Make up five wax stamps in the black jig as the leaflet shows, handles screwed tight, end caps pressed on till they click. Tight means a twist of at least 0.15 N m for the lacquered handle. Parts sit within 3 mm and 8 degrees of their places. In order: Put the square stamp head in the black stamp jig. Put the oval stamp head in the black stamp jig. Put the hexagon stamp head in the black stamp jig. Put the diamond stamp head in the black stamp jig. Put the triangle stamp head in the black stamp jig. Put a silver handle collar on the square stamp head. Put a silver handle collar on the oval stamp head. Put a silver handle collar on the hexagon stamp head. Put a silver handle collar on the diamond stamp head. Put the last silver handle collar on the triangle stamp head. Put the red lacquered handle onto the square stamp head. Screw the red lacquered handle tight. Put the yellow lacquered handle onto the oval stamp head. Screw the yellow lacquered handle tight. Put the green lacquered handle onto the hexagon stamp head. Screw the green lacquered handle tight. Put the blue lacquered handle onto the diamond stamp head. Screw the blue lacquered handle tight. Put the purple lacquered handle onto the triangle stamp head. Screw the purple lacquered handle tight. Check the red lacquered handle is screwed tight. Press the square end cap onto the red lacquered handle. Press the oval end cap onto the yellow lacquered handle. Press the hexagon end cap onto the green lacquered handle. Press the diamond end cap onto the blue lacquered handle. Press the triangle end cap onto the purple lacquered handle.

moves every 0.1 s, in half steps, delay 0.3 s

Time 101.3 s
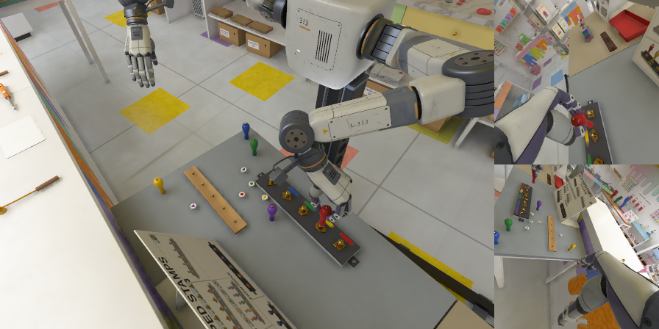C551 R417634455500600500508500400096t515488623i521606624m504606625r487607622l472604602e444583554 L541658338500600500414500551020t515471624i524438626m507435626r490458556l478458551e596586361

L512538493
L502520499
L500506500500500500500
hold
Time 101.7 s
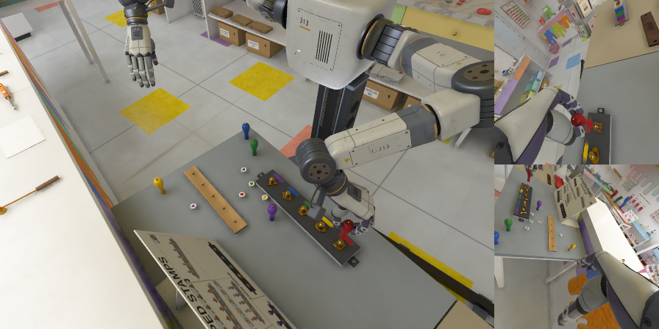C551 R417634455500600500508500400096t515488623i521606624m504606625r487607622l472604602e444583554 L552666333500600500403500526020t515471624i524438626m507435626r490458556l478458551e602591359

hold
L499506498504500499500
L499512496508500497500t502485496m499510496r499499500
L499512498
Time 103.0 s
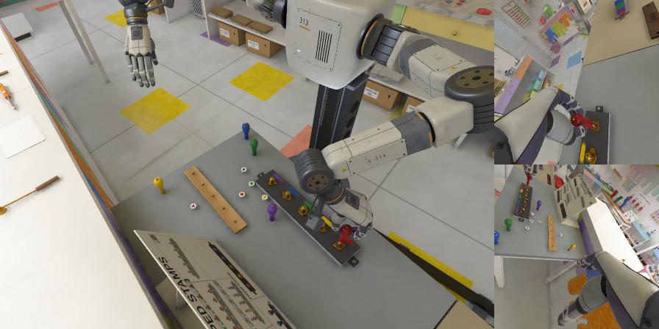C551 R417634455500600500508500400096t515488623i521606624m504606625r487607622l472604602e444583554 L552670333501600503403500526020t516471624i524438625m506436625r490457556l478458551e600594359

L500486500
hold
hold
Lt500484495m500509496
hold
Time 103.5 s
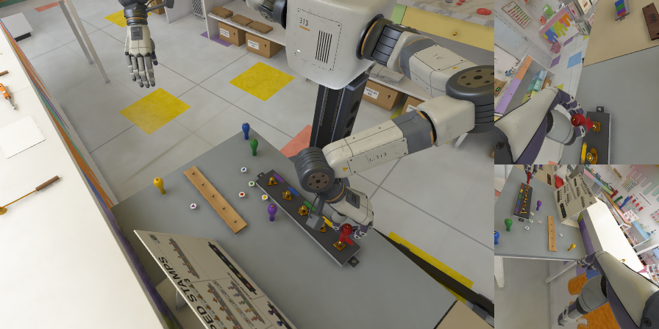C551 R417634455500600500508500400096t515488623i521606624m504606625r487607622l472604602e444583554 L552669333501600503403501526020t516471624i524438625m506436625r490457556l478458551e600593359

hold
L500504500501500502500
L502508499499500504500
L502508499
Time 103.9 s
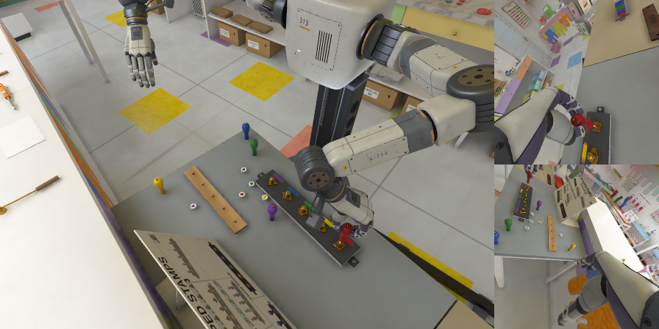C551 R417634455500600500508500400096t515488623i521606624m504606625r487607622l472604602e444583554 L552668333501600503403500526020t516471624i524438625m506436625r490457556l478458551e600593359

L502508499
L500506500
L500506500
L499504498
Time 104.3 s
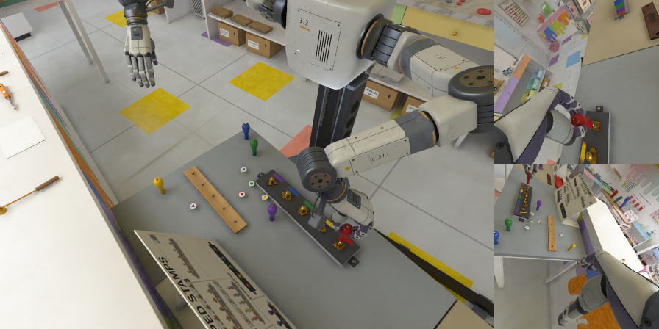C551 R417634455500600500508500400096t515488623i521606624m504606625r487607622l472604602e444583554 L552670333499600503403499526020t515472624i524438625m506436625r490457556l478458551e601594359

L500506500
L500506500
hold
hold
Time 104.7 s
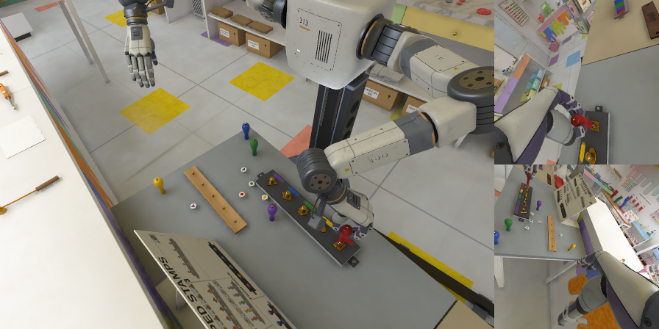C551 R417634455500600500508500400096t515488623i521606624m504606625r487607622l472604602e444583554 L552670333499600503403499526020t515472624i524438625m506436625r490457556l478458551e601594359

L500500500
L500494500
L500490500
L500486500
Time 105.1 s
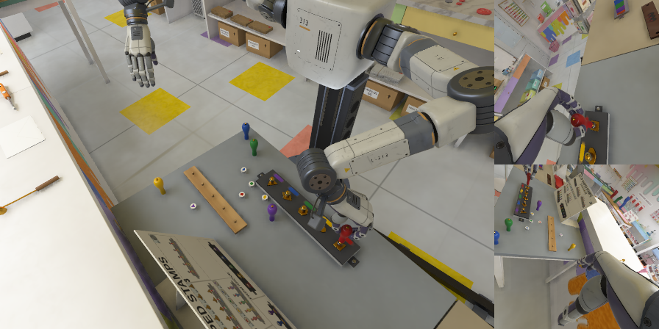C551 R417634455500600500508500400096t515488623i521606624m504606625r487607622l472604602e444583554 L552671333499600503403499526019t515472624i524439625m506436625r490457556l478458551e601594359

hold
hold
hold
L501504497498500501500
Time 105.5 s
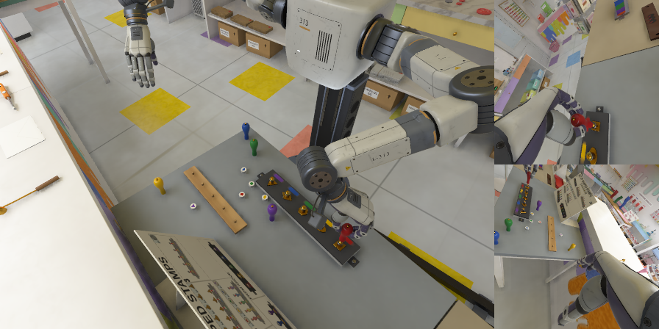C551 R417634455500600500508500400096t515488623i521606624m504606625r487607622l472604602e444583554 L552669333499600503403499526020t515472624i524439625m506436625r490457556l478458551e602594359

L501508497496500501500
L500510500
L501508502
L500506500
L500506500
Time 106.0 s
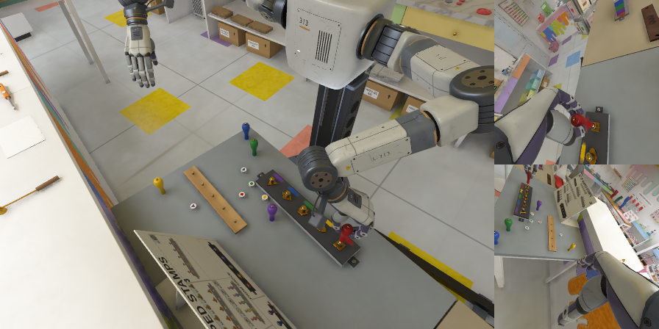C551 R417634455500600500508500400096t515488623i521606624m504606625r487607622l472604602e444583554 L552669332499600501403499526020t515472624i524439625m506436625r490457556l478458551e602594359

L500506500
Le496494501
L500502500
hold
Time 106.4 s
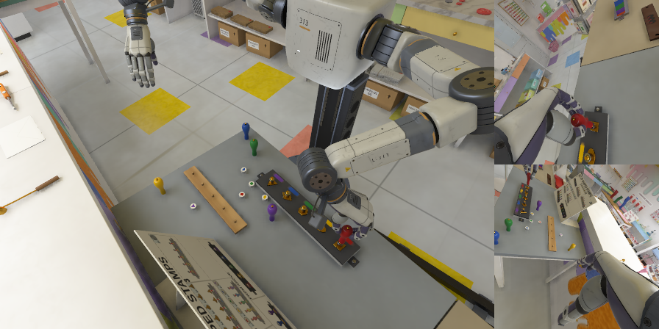C551 R417634455500600500508500400096t515488623i521606624m504606625r487607622l472604602e444583554 L552671332499600501403499526020t515472624i524439625m506436625r490457556l478458551e602594359

hold
hold
L500504500
L500506500500504500500
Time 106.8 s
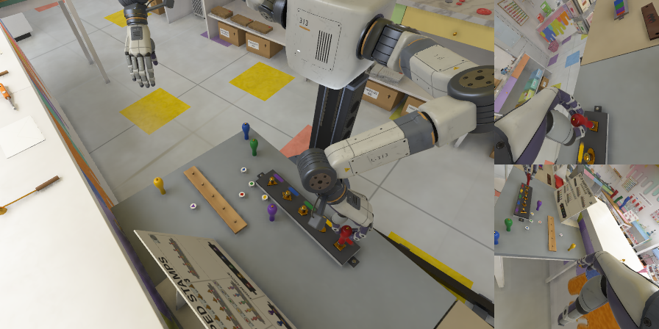C551 R417634455500600500508500400096t515488623i521606624m504606625r487607622l472604602e444583554 L552671332499600501403499526020t515472624i524439625m506436625r490457556l478458551e601594359

L500506500500528500500
L500506500500556500500
L500506500500584500500t500484496i498508497m500508497e554510504
L500506500500600500500e580530505
L500506500500608500500e597546510
R501500497 L500506500500612500500
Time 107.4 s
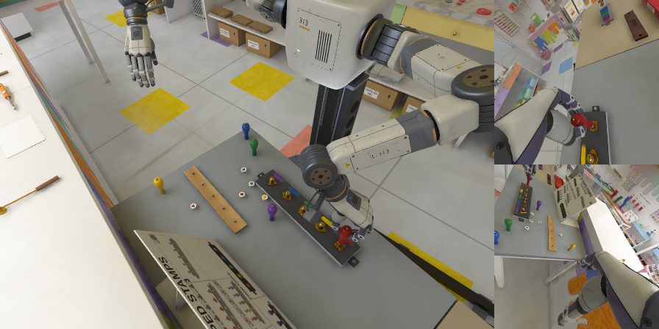C551 R417634455500600500508500400096t515488623i521606624m504606625r487607622l472604602e444583554 L552671332499600501410499544019t515472624i524439625m506436625r490457556l478458551e604594359

L500504500500610500500
L501506502498612501500
L501506502498614501500e601550544
L503506501500610500500
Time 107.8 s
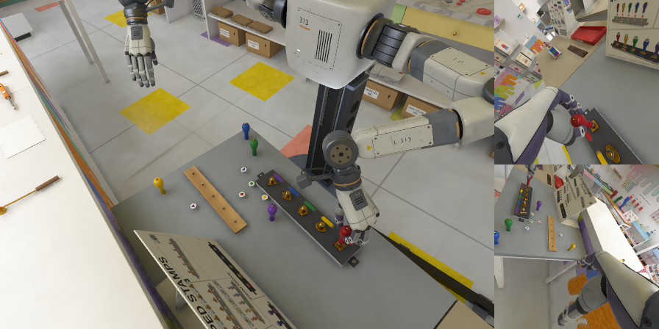C551 R417634455500600500508500400096t515488623i521606624m504606625r487607622l472604602e444583554 L551672333500600502454498589020t515472624i523439625m506436625r490457556l478458551e622600361

L502504499501600502500
L502504499499592503500
L502506499499588503500
L502506499501584502500
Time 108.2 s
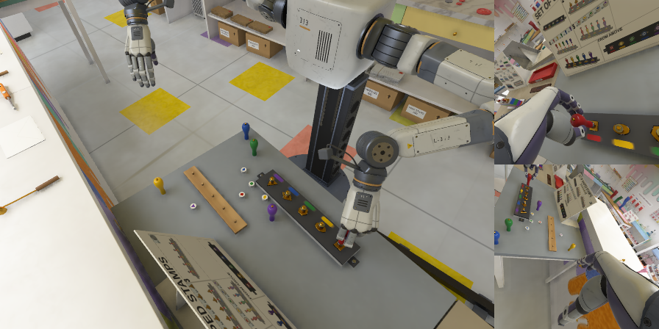C551 R417634455500600500508500400096t515488623i521606624m504606625r487607622l472604602e444583554 L551672333502600501541498591020t515472624i523439625m506436625r490457556l478458551e642609370

L502506499501580502500
L501506497501580502500
L501504497500582500500
L501506497500584500500
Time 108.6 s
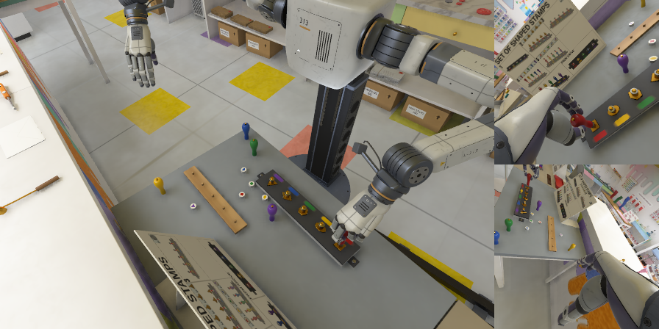C551 R417634455500600500508500400096t515488623i521606624m504606625r487607622l472604602e444583554 L551672334502600500587498549020t515472624i523439625m506436625r490457556l478458551e648612374

L502506499500594500500
L502506499503604501500
L500506500503612501500
L499506498502612499500e405488460
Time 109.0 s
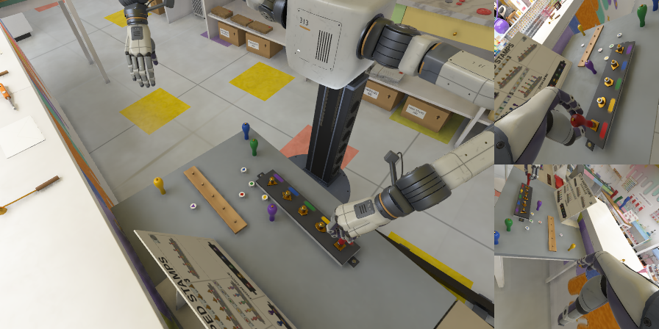C551 R417634455500600500508500400096t515488623i521606624m504606625r487607622l472604602e444583554 L552672333502600499600498493020t515472624i523439625m506436625r490457556l478458551e643611371

L501506497500612500500
L501504497500614500500
L499506498501610497500e403494478
L499506498501610497500e407484485
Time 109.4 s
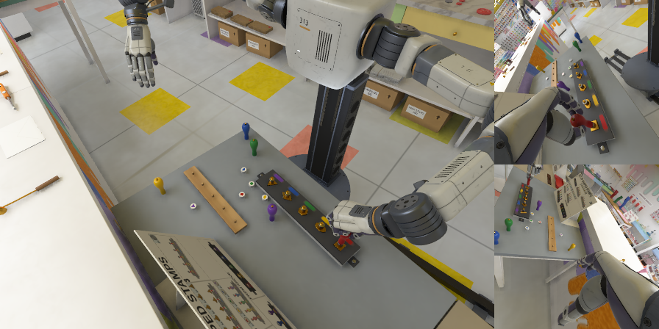C551 R417634455500600500508500400096t515488623i521606624m504606625r487607622l472604602e444583554 L552672334500600498575499434020t515472624i523439625m506436625r490457556l478458551e628609363

L499504498499612498500
L499504498499608498500
L499504498501572497500e461494497
L500506500501530497500
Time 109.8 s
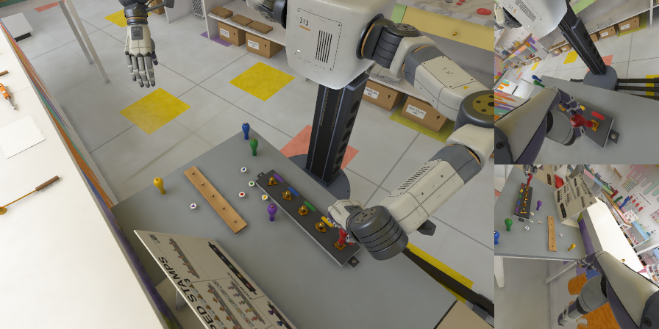C551 R417634455500600500508500400096t515488623i521606624m504606625r487607622l472604602e444583554 L552672333499600498494498400020t515472624i523439625m506436625r490457556l478458551e609607357

L502506499
hold
hold
Lt499487496i499505498m500506498
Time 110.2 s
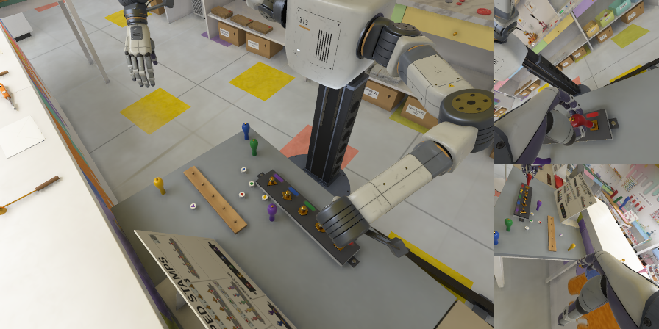C551 R417634455500600500508500400096t515488623i521606624m504606625r487607622l472604602e444583554 L552672333498600499446498416020t515472624i523439625m506436625r490457556l478458551e601605357

L498504501t500495499i500502500m500502500
Lt500501500i500499500m500499500
Lt500503500i500497500m500497500
Lt500505500i500495500m500495500
Lt500505500i500492500m500494500r500501502l500501501
